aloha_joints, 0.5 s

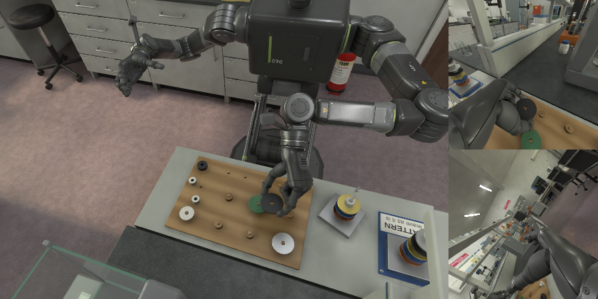R joints -25 40 60 133 111 -33 57, 378 -380 1044, 54 83 15, 83 -55 2, 96, tips 15 -12 123, 21 106 124, 4 106 125, -13 107 122, -28 104 102. L joints 99 25 -85 105 40 -91 135, 603 35 914, 43 -40 -81, -71 -71 -2, 32, tips 15 -14 124, 15 -78 125, 6 -44 64, -10 -41 58, -22 -41 52. Torso joints 173. Base. Camera 925 40 1513, -58 -21 -78, -28 96 -5
[1.731, 0.433, -1.490, 1.834, 0.690, -1.594, 2.352, 0.33, 0.015, -0.014, 0.124, 0.015, -0.078, 0.125, 0.006, -0.044, 0.064, -0.010, -0.041, 0.058, -0.022, -0.041, 0.052, -0.440, 0.696, 1.049, 2.318, 1.930, -0.577, 0.998, 1.00, 0.015, -0.012, 0.123, 0.021, 0.106, 0.124, 0.004, 0.106, 0.125, -0.013, 0.107, 0.122, -0.028, 0.104, 0.102, 0.173, 0.000, 0.000, 0.000]

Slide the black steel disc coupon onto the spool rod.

[1.814, 0.692, -1.410, 2.061, 0.819, -1.757, 2.381, 0.17, 0.015, -0.021, 0.123, 0.015, -0.070, 0.125, 0.006, -0.044, 0.064, -0.011, -0.042, 0.058, -0.021, -0.041, 0.053, -0.441, 0.699, 1.056, 2.318, 1.931, -0.578, 1.003, 1.00, 0.015, -0.012, 0.123, 0.021, 0.106, 0.124, 0.004, 0.106, 0.125, -0.013, 0.107, 0.122, -0.028, 0.104, 0.102, 0.172, 0.000, 0.000, 0.000]
